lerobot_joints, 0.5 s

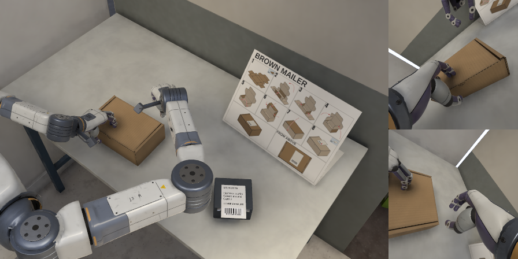R joints 83 29 -94 80 92 -36 -10, 647 -13 168, 10 13 -99, 52 84 16, 34, tips 15 22 125, 24 72 126, 6 71 125, -10 40 66, -22 39 59. L joints 46 40 -77 124 4 -87 83, 493 112 86, 23 2 -97, -97 -7 -23, 61, tips 15 -10 124, 23 -84 125, 6 -87 125, -10 -40 66, -21 -39 60. Torso joints 726. Base. Camera -1 -675 1219, 48 38 -79, 63 -78 0
{"right_j1.pos": 83.4, "right_j2.pos": 28.5, "right_j3.pos": -94.1, "right_j4.pos": 79.8, "right_j5.pos": 92.2, "right_j6.pos": -35.9, "right_j7.pos": -10.0, "right_grip.pos": 35, "right_thumb_x.pos": 15.5, "right_thumb_y.pos": 22.4, "right_thumb_z.pos": 124.6, "right_index_x.pos": 23.7, "right_index_y.pos": 71.6, "right_index_z.pos": 125.5, "right_middle_x.pos": 5.9, "right_middle_y.pos": 71.2, "right_middle_z.pos": 125.2, "right_ring_x.pos": -9.8, "right_ring_y.pos": 39.9, "right_ring_z.pos": 65.9, "right_little_x.pos": -21.7, "right_little_y.pos": 38.5, "right_little_z.pos": 59.2, "left_j1.pos": 46.2, "left_j2.pos": 39.7, "left_j3.pos": -77.3, "left_j4.pos": 123.9, "left_j5.pos": 3.7, "left_j6.pos": -87.5, "left_j7.pos": 82.7, "left_grip.pos": 63, "left_thumb_x.pos": 14.6, "left_thumb_y.pos": -9.8, "left_thumb_z.pos": 124.4, "left_index_x.pos": 23.5, "left_index_y.pos": -84.0, "left_index_z.pos": 125.3, "left_middle_x.pos": 5.9, "left_middle_y.pos": -86.7, "left_middle_z.pos": 124.9, "left_ring_x.pos": -9.6, "left_ring_y.pos": -40.4, "left_ring_z.pos": 66.1, "left_little_x.pos": -21.0, "left_little_y.pos": -38.7, "left_little_z.pos": 59.8, "t1.pos": 726.5, "forward.pos": 0.0, "left.pos": 0.0, "turn_left.pos": 0.0}

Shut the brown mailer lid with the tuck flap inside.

{"right_j1.pos": 84.2, "right_j2.pos": 35.3, "right_j3.pos": -93.8, "right_j4.pos": 86.8, "right_j5.pos": 88.4, "right_j6.pos": -33.8, "right_j7.pos": -3.9, "right_grip.pos": 36, "right_thumb_x.pos": 15.3, "right_thumb_y.pos": 21.9, "right_thumb_z.pos": 124.9, "right_index_x.pos": 23.8, "right_index_y.pos": 72.3, "right_index_z.pos": 125.8, "right_middle_x.pos": 5.9, "right_middle_y.pos": 71.2, "right_middle_z.pos": 125.2, "right_ring_x.pos": -9.8, "right_ring_y.pos": 39.8, "right_ring_z.pos": 65.9, "right_little_x.pos": -21.4, "right_little_y.pos": 38.6, "right_little_z.pos": 58.8, "left_j1.pos": 46.1, "left_j2.pos": 39.6, "left_j3.pos": -77.4, "left_j4.pos": 123.4, "left_j5.pos": 4.3, "left_j6.pos": -87.2, "left_j7.pos": 82.6, "left_grip.pos": 47, "left_thumb_x.pos": 14.8, "left_thumb_y.pos": -9.1, "left_thumb_z.pos": 124.3, "left_index_x.pos": 23.8, "left_index_y.pos": -83.3, "left_index_z.pos": 125.4, "left_middle_x.pos": 6.8, "left_middle_y.pos": -77.4, "left_middle_z.pos": 125.0, "left_ring_x.pos": -9.7, "left_ring_y.pos": -40.4, "left_ring_z.pos": 66.1, "left_little_x.pos": -20.7, "left_little_y.pos": -38.6, "left_little_z.pos": 59.8, "t1.pos": 726.0, "forward.pos": 0.0, "left.pos": 0.0, "turn_left.pos": 0.0}
